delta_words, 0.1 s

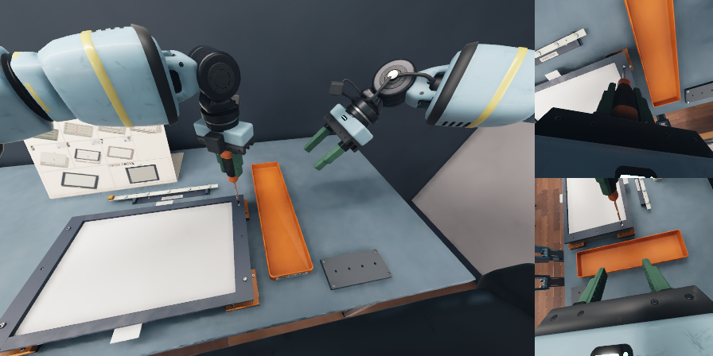R 119 277 361, -64 77 -11, -18 -1 98, 62. L -88 291 326, 0 100 0, 92 0 -40, 29. Base. Head -10 45. Camera 493, 0 70 71, 100 0 0

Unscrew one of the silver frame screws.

R right 0 L left 2 down 1 away 1 cw 30 close 29 B500500500
